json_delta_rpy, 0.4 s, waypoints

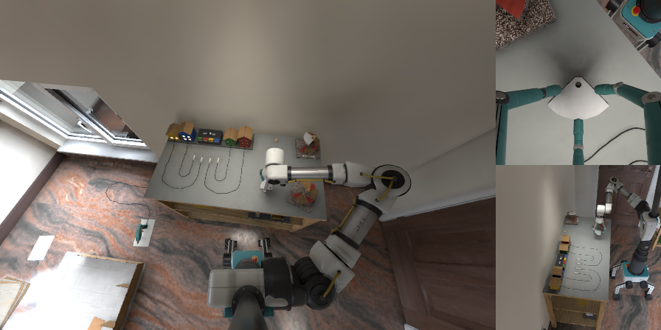R 478 -119 86, 1 0 -100, -12 99 0, 56, tips 0 -35 199, 30 17 199, -30 17 199. Base. Camera 145 -6 964, 46 0 -89, -2 -100 0

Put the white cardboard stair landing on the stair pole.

{"arm": {"position": {"x": -21.3, "y": -106.1, "z": 72.7}, "rotation": {"roll": -0.1, "pitch": 0.5, "yaw": 17.8}, "grip": 0.24, "thumb": {"thumb_x": 0.0, "thumb_y": 8.8, "thumb_z": -2.1}, "index": {"index_x": -14.0, "index_y": -5.0, "index_z": -3.0}, "middle": {"middle_x": 13.7, "middle_y": -7.9, "middle_z": -3.4}}, "base": {"forward": -0.1, "left": 0.1, "turn_left": 0.0}}
